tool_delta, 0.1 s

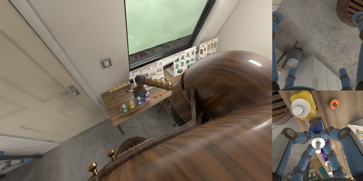R 32 790 452, 0 100 0, 61 0 79, 27, tips 0 -23 178, 24 -3 178, 4 24 178, -22 3 178. L -612 545 -92, 0 100 0, 82 0 57, 195, tips 0 110 179, 110 0 179, 0 -110 179, -110 0 179. Base. Head -35 55. Camera 1739, 0 82 57, 100 0 0

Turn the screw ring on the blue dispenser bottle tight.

R500500500500500501499t500499500i501500500m500501500r499500500 L500500500 B500500500
